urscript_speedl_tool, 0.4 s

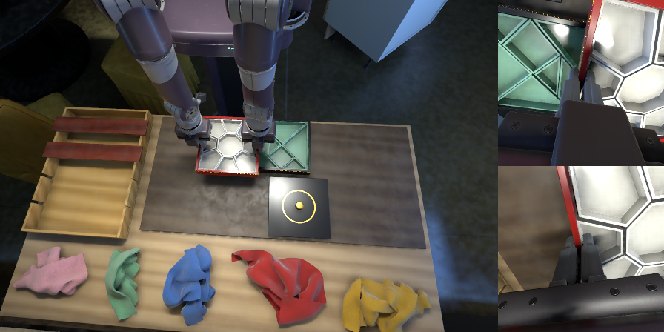R -180 746 352, 0 100 1, 100 0 -7, 9. L 5 745 339, -1 100 -1, -100 -1 7, 9. Base. Camera 1645, -3 94 34, 100 3 0

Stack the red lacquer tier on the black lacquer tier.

speedl(in_tool([0.025, 0.130, -0.002, 0.00, 0.00, 0.00]), a=5) # right
rq_move(254) # right
speedl(in_tool([-0.029, -0.131, 0.001, 0.00, 0.00, 0.00]), a=5) # left
rq_move(255) # left
set_base([0.000, 0.000, 0.000])
